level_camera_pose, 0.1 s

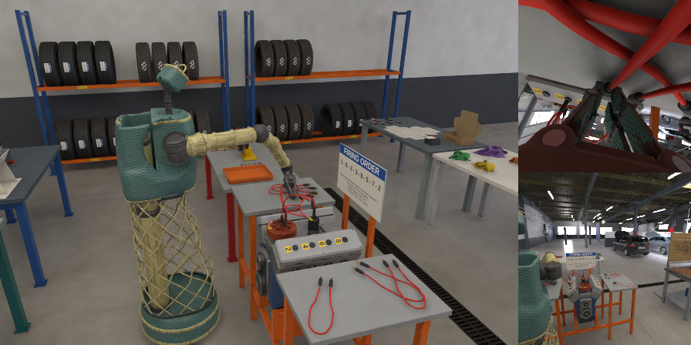R 223 1095 2354, 13 55 -83, 99 0 16, 15. Base. Camera 1128, 0 37 93, 100 1 0
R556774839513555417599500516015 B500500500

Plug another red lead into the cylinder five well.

R556772838514555417599500516000
